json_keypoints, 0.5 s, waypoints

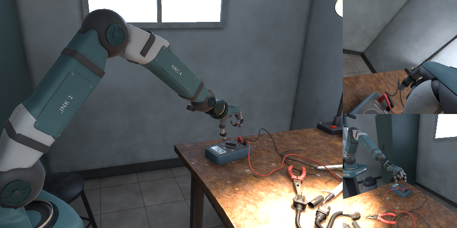R 711 -239 101, 32 -13 -94, 87 -34 35, 49, tips 17 1 124, 15 86 126, 7 44 74. Camera -157 -484 485, 81 47 -35, 50 -86 0
{"arm": {"points": [672.8, -223.6, 213.9, 681.2, -227.2, 89.4, 741.6, -250.7, 113.4], "thumb": [17.4, 0.6, 124.1], "index": [15.1, 85.8, 125.7], "middle": [6.6, 43.7, 74.3]}}

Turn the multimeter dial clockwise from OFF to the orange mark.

{"arm": {"points": [662.1, -218.3, 271.1, 650.6, -214.3, 147.3, 710.7, -237.9, 158.2], "thumb": [15.4, 5.4, 124.2], "index": [15.7, 88.3, 125.6], "middle": [6.6, 43.7, 74.4]}}
